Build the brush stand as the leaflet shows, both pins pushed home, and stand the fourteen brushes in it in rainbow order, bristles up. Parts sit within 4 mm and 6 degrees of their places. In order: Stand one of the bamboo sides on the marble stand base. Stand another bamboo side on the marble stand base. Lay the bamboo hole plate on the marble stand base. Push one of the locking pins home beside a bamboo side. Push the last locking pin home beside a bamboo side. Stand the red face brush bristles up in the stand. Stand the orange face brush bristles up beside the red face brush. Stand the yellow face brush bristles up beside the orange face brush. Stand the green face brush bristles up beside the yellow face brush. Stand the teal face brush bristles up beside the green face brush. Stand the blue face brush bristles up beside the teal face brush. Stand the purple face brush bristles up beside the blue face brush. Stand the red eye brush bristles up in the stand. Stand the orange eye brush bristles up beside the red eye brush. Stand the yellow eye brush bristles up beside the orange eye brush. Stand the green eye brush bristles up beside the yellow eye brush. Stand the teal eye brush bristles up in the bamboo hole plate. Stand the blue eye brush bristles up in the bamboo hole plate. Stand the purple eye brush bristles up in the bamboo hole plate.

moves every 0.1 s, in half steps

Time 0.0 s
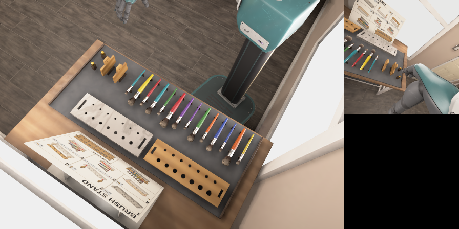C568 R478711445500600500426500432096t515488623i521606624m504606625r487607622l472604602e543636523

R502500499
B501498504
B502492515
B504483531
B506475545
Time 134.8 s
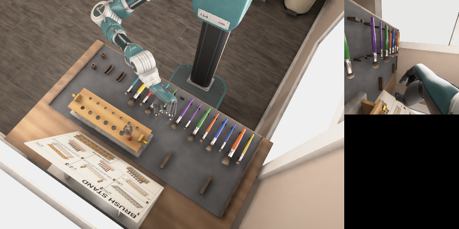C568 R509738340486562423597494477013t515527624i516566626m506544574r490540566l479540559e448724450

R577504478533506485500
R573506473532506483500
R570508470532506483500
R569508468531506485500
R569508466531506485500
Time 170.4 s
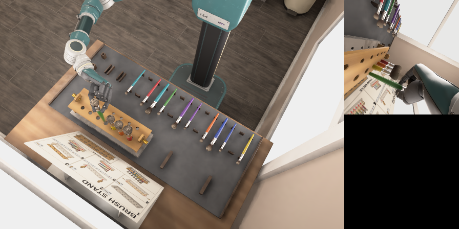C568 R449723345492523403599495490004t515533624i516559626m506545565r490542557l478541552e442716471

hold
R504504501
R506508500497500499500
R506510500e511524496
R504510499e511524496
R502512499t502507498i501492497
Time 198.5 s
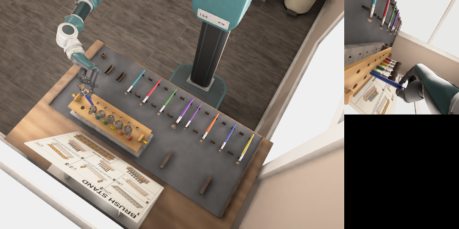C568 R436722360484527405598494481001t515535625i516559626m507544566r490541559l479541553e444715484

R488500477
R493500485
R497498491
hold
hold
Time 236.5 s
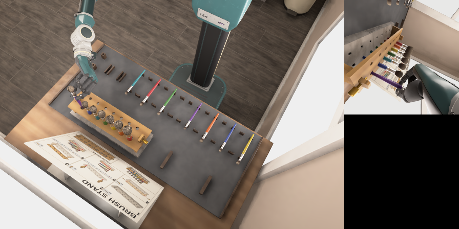C568 R426727360445525420582497443001t515536625i516559625m507544566r490541559l479541553e441702492

hold
hold
R504508499
R506520498
R505530496501500502500
R505534496501500504500
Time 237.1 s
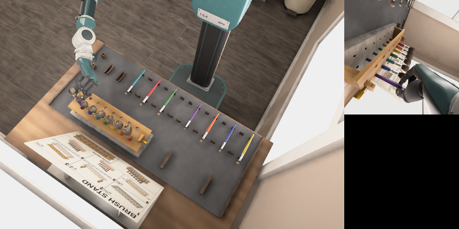C568 R426731360445525420582498443001t515536625i516559625m507544566r490541559l479541553e442705491

R507536496504500505500
R508530497504500507500
R506520498
R503514501
R503506501
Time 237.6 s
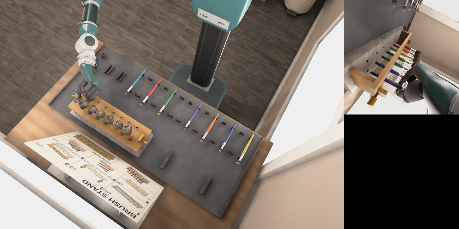C568 R427738359445525421582502443001t515536625i516559625m507544566r490541559l479541553e443709490

hold
hold
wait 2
R504500499
R504504499
R504506499
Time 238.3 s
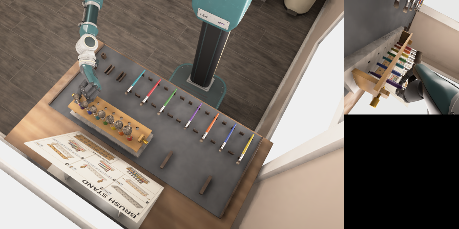C568 R427740359445525421582502443001t515536625i516559625m507544566r490541559l479541553e443710490

R503506501
R503506501
R504504499
R504502499
hold
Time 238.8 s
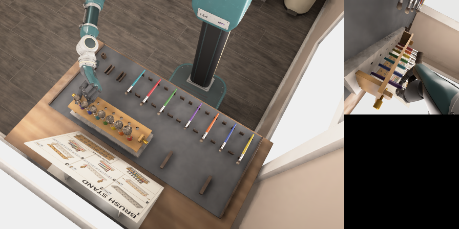C568 R427741359445525421582502443001t515536625i516559625m507544566r490541559l479541553e444712490

hold
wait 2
R502504499
R502508499t501505498i500497499
R504510501t500502500i500499500
R504508501t500499500i500501500
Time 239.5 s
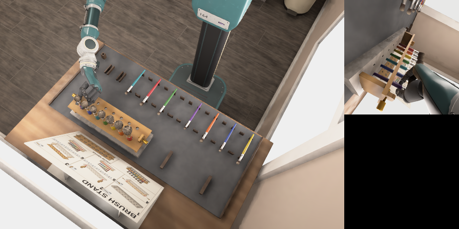C568 R427743359445525421582502443001t516535625i516560625m507544566r490541559l479541553e444713490

Rt500498500i500501500
Rt500498500i500502500
Rt500498500i500502500
Rt500496500i500503500m500500501r500500501l500500501
Ri499501500m500500502r500499504l500499504
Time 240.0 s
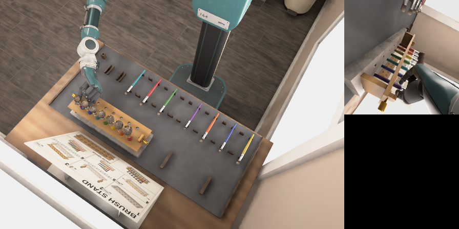C568 R427744359445525421582502443007t515531625i516563625m507544567r490541559l479541554e444714490

R506496504i499501500r500499504
R510496511m500500502r500499504l500500503
R517492520m500500502l500500502
R522488528m500500502r500500502
R525484530m500500502r500500502
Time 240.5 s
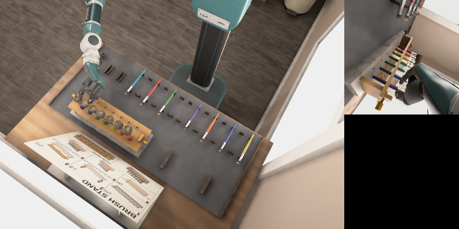C568 R430742364445525421582502443009t515530625i515564625m507544570r490540565l478540558e445711494

R524484528m500500502l500499501
R518486521m500500502
R513492514m499500502
R509494508m499500502l501500501
Rm500500502
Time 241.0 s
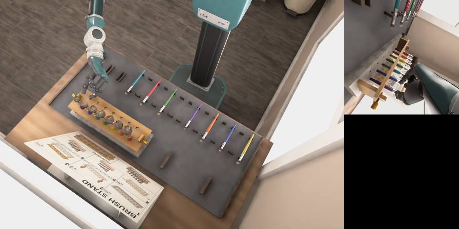C568 R433740369445525421582502443009t515530625i515564625m506544572r490540566l478539559e445707499

R504498499m500500502
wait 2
Rt500498500i500503501
Rt499489502i499514503
Rt499474502i499528502
Rt500465499i500534498
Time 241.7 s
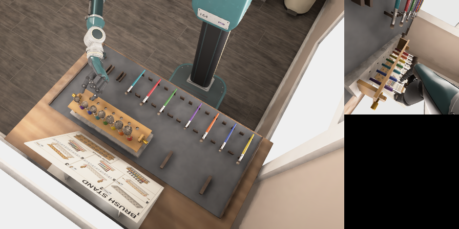C568 R433740369445525421582502443021t515523626i515574628m506544574r490540566l479539560e445707499

Rt501470496i501526495
hold
hold
hold
hold
hold
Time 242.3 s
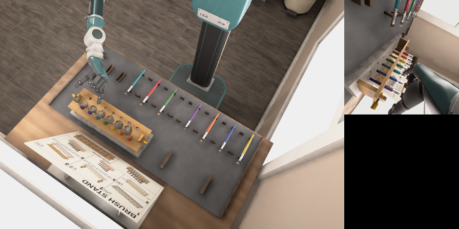C568 R433740369445525421582502443070t515488623i515602625m506544574r490540566l479539560e445707499

Re507516502
Re510522503
R502500499500502500500e511528502
Re514532504
R503498501e518538502
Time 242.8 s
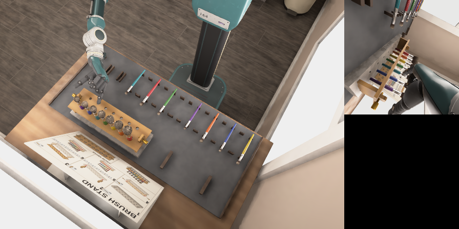C568 R433740368444525421582502443070t515487623i515602625m506544574r490540566l479539560e447712500

R504498501502500499500t500503501i500497501e518538502
R511500501507500496500t500509501i500491500e504510499
R519500500512500492500t500511501i500489500e485474494
R529500499519500487500t500512501i500491496
R538504500524500483500t500510497i500490488
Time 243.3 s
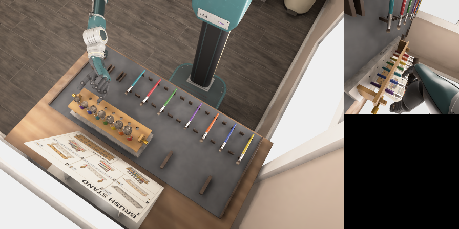C568 R437741369447535423583502444052t515499624i515590625m506544574r490540566l479539560e446710499

R542504500527500480500t500511491i501488483
R545506502531500479500t500512483i501490487
R547506501531500479500t500509486i501490494
R544506500531498479500t501510491i501490499
R544506500530498477500t501510497i501489500
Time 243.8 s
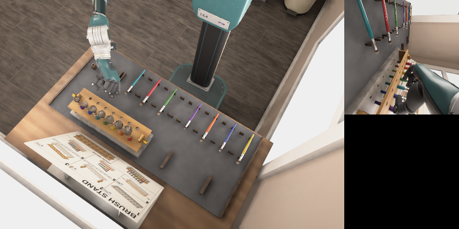C568 R448744369457564436583501445025t516517608i517571608m506544574r490540566l479539560e445712492

R542506500530500477500t501510499i500495500
R544508500531500479500t501509500i500497500
R544506498529498480500t500500499i501497499
R544508498528498478500t500504497i502488495m500500497r500501498l500500498
R542508500530500477500t500499500i500499500m501500500r499500500l500499500
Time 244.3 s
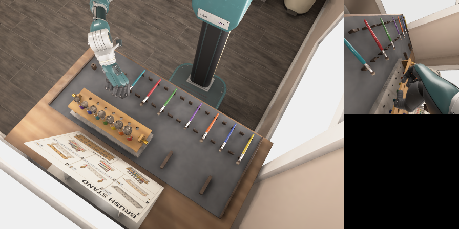C568 R460747369473586457584499445010t517527606i518561606m506543573r490540565l479539559e444717480

R542508500531500479500t500502501m500500501
R542508499531498479500t500501501r500500501l500500501
R543508496531498479500
R544510498529498480500
R542510499529500480500
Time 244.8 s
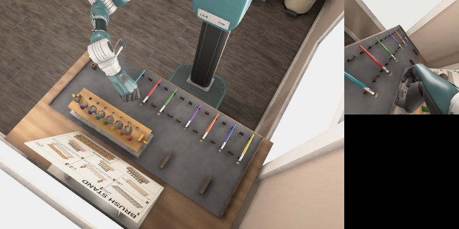C568 R472750370492598483584497446009t517530606i518564608m506543574r490540566l479539560e444721466

R542510499531500479500
R542510499530498477500
R542510499528498478500
R540512499527500480500
R536514500524500483500
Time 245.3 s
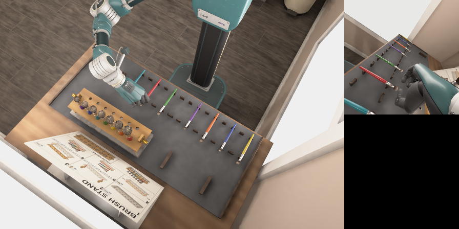C568 R483753370512599510584495446009t517530606i518564608m506543574r490540566l479539560e447724454

R529526505517500488500
R522532509510500492500
R514528510
R506518506
R503510503
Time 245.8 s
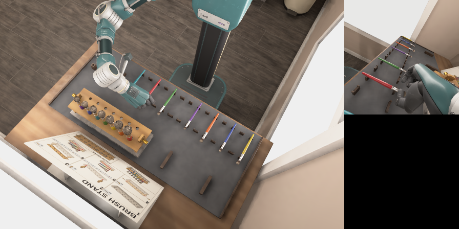C568 R488760372519596519583495445009t517530606i518564608m506543574r490540566l479539560e450728453

hold
R503498501
hold
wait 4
R501500502
hold
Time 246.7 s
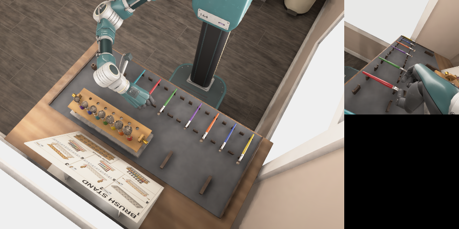C568 R488760373519596519583495445009t517530606i518564608m506543574r490540566l479539560e450728453

hold
R505502503
R511508513
R517518526
R520524529499500498500
